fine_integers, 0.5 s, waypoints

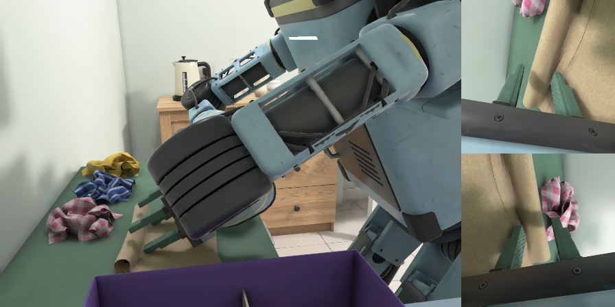R 462 -60 813, 89 6 -46, 46 2 89, 37. L 466 54 813, 89 -6 -45, -45 -1 -89, 38. Base. Camera 371 716 1153, -10 -95 -28, -99 11 -4
46230,-5977,81252,15167,16026,9926,3718,46582,5382,81292,-15385,15851,-10084,3785,0,0,0

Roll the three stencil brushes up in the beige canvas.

47567,-6088,80936,17687,18415,7473,4441,47895,5419,81144,-17909,18161,-7621,4388,-2,13,-1
